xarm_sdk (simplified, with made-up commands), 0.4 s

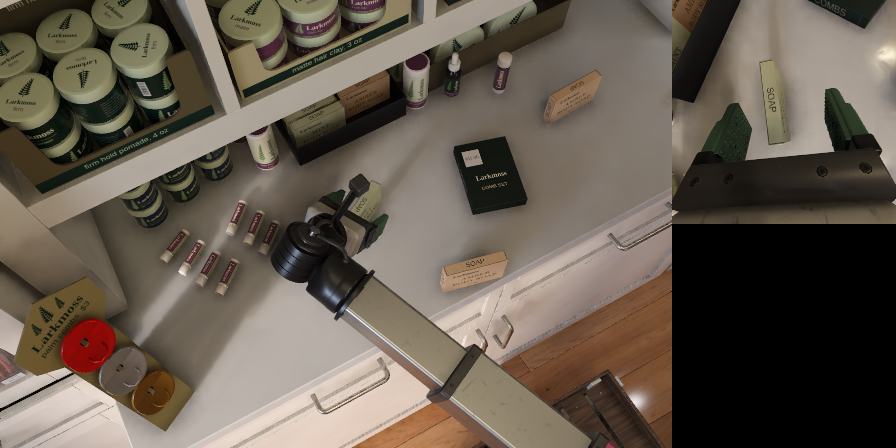R 783 225 1009, 37 -70 -61, -88 -47 0, 76. Camera 291 435 2041, 43 -15 -89, -46 -88 -8
arm.set_servo_cartesian([783.2, 225.0, 1009.4, -179.6, -52.1, -62.5])
arm.set_gripper_position(687)

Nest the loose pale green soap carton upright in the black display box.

arm.set_servo_cartesian([809.0, 212.9, 1009.5, -179.7, -52.0, -61.3])
